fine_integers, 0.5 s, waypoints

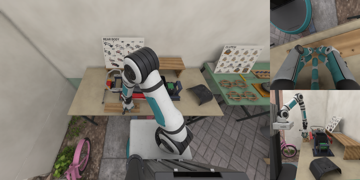R 346 252 53, -1 0 -100, 95 30 -1, 22, tips 0 -19 146, 18 -6 146, 11 15 146, -11 15 146, -18 -6 146. Base. Head 0 57. Camera 11 189 906, 54 0 -84, 0 -100 0
34620,25152,5264,-18519,-25313,62,2166,0,-1921,14598,1772,-591,14648,1071,1503,14604,-1091,1534,14618,-1750,-559,14642,0,0,0,12,9957

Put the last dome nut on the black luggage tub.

34768,25205,2337,-18521,-25311,45,2253,0,-1959,14609,1759,-594,14650,1148,1433,14631,-1080,1528,14621,-1733,-553,14576,9,4,1,8,9959
